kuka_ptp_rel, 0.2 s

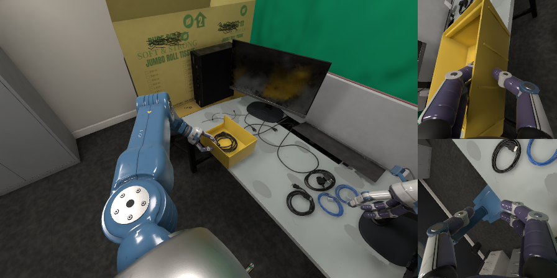R joints 115 -13 49 30 -84 46, 604 -13 260, -36 36 -86, 63 -58 -51, 46, tips 0 -32 145, 12 31 146, -12 31 146. L joints 97 65 57 51 -68 -106, 484 565 78, 59 -56 -57, -74 -11 -66, 1, tips 0 16 144, 12 -6 146, -12 2 143. Torso joints 757. Camera 126 67 770, 38 58 -72, 82 -57 -2

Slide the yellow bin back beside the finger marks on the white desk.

R: PTP_REL {A1 0.03, A2 0.00, A3 0.05, A4 0.01, A5 0.02, A6 -0.02}
R: GRIP(46.4)
L: PTP_REL {A1 0.06, A2 0.03, A3 0.04, A4 -0.05, A5 0.03, A6 0.00}
L: GRIP(0.0)
L: SET_thumb({thumb_x 0.0, thumb_y 12.0, thumb_z 7.0})
L: SET_index({index_x 0.0, index_y -11.8, index_z 8.9})
L: SET_middle({middle_x 0.0, middle_y -8.1, middle_z 6.0})
